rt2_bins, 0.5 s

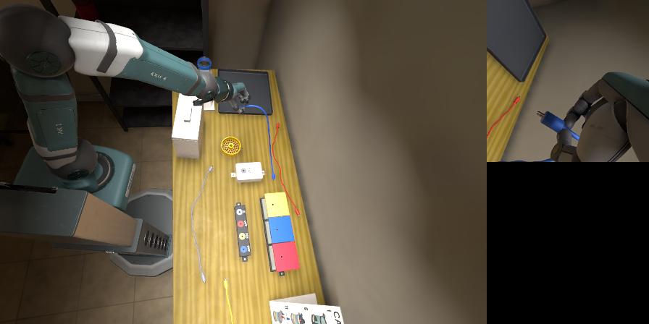R 349 -466 1127, -19 -59 -79, 96 -29 -1, 0, tips 18 34 107, 19 51 108, 7 45 62. Base. Camera -170 -386 1818, 40 -11 -91, 6 -99 14

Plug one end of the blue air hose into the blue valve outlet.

0 154 169 181 100 160 183 255 128 128 128 128 128 128 128 128 128 128 128 128
